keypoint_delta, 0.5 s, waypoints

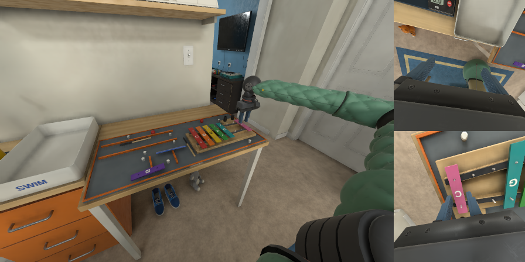R 279 388 686, 0 100 0, -91 0 -41, 33. L -657 155 204, 0 100 0, 92 0 40, 110. Base. Head -24 34. Camera 1226, 0 56 83, 100 0 0

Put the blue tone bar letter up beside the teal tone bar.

R327494420484499529518499470 L499500500500501500500501500 B500500500
